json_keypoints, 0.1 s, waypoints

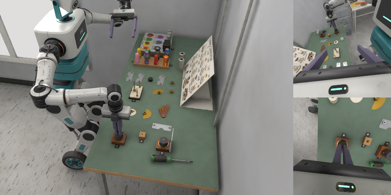R 428 -489 67, 0 0 -100, 100 -5 0, 8. L 373 62 305, -1 -81 -59, -99 9 -11, 128. Base. Camera 631 -1266 1014, -6 74 -67, 100 9 1
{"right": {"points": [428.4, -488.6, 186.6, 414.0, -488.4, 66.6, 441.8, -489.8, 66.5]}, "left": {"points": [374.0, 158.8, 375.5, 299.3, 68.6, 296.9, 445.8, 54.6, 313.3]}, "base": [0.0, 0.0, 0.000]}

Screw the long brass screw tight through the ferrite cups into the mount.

{"right": {"points": [429.1, -488.9, 186.0, 422.6, -480.5, 66.1, 433.8, -497.1, 66.0]}, "left": {"points": [374.3, 157.8, 375.4, 299.6, 67.6, 296.9, 446.0, 53.6, 313.2]}, "base": [0.1, 0.2, 0.000]}
